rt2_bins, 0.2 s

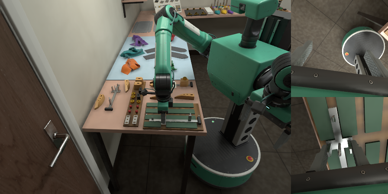R 558 53 866, 0 1 -100, -47 -88 -1, 47. L 398 399 1058, 0 0 -100, 0 -100 0, 110. Base. Camera 828 599 1492, -25 -74 -63, -93 37 -7

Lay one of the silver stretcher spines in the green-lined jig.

0 127 128 126 128 128 128 168 128 128 128 128 128 128 0 128 128 128
